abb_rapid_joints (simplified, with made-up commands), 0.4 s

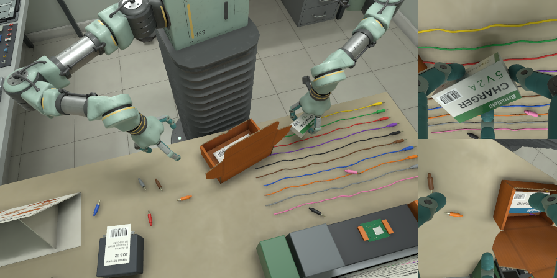R joints 83 73 -80 125 131 -96 5, 372 -285 205, 0 31 -95, 25 92 30, 107, tips 0 -62 146, 53 31 146, -53 30 146. L joints 92 43 -106 114 112 -90 24, 448 200 117, 0 0 -100, -29 96 0, 59, tips 0 36 146, 33 -19 146, -33 -19 146. Torso joints 397. Base. Camera 815 -277 944, -47 14 -87, 40 91 -7
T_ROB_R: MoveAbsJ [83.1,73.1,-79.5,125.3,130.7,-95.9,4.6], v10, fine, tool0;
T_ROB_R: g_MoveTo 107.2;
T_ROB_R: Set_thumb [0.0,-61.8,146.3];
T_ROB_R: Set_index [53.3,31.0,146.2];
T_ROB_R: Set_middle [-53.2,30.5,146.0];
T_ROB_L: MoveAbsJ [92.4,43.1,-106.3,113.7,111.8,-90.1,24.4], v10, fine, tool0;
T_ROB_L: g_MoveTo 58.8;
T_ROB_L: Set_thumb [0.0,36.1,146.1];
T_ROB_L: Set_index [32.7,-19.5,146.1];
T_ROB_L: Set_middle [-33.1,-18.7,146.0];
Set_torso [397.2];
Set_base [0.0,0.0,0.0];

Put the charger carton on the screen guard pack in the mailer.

T_ROB_R: MoveAbsJ [83.0,73.0,-79.6,125.2,130.7,-96.0,4.6], v10, fine, tool0;
T_ROB_R: g_MoveTo 107.0;
T_ROB_R: Set_thumb [0.0,-61.6,146.3];
T_ROB_R: Set_index [53.4,30.6,145.9];
T_ROB_R: Set_middle [-52.9,30.4,146.0];
T_ROB_L: MoveAbsJ [93.4,35.4,-108.1,126.0,109.2,-89.7,38.8], v200, fine, tool0;
T_ROB_L: g_MoveTo 44.0;
T_ROB_L: Set_thumb [0.0,28.0,144.2];
T_ROB_L: Set_index [20.7,-13.2,143.1];
T_ROB_L: Set_middle [-20.5,-13.1,142.9];
Set_base [0.1,0.0,0.0];
